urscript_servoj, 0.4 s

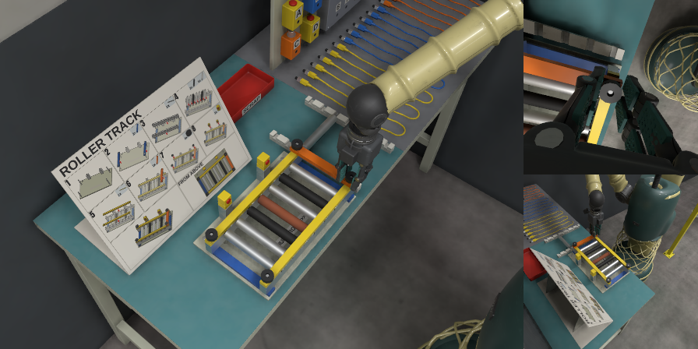R joints 155 27 38 118 -41 -62 153, 591 -105 94, 1 1 -100, -98 20 0, 27. Torso joints 405. Base. Camera 424 652 1151, 27 -51 -82, -88 -47 0
servoj([2.6967, 0.4708, 0.6649, 2.0663, -0.7217, -1.0838, 2.6782])
rq_move(194)
set_torso([0.405])
set_base([0.000, 0.000, 0.0000])

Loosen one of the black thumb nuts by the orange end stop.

servoj([2.6838, 0.4820, 0.6848, 2.0671, -0.7443, -1.0985, 2.6158])
rq_move(222)
set_base([0.000, 0.000, -0.0001])
